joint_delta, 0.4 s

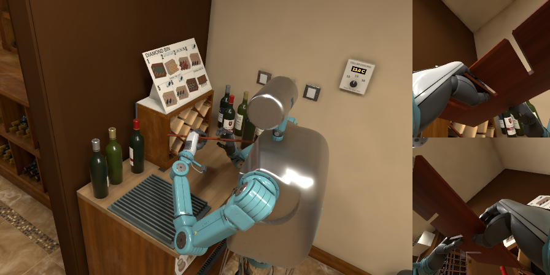R joints -3 64 -41 106 42 88 40, 321 -262 286, 39 84 38, 19 -48 86, 27, tips 15 26 124, 21 68 125, 4 68 125. L joints 36 7 -49 100 113 -29 -47, 364 -176 325, -21 -94 -27, -36 33 -87, 4, tips 14 -35 124, 19 -53 125, 3 -56 125. Torso joints 359. Base. Camera -20 944 1053, 27 -81 -52, -92 -37 10

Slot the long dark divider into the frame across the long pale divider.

R527471498555497418463499t500500500m500499500 L500500500501500501501496t507481493i500514493m501505498 B500500500
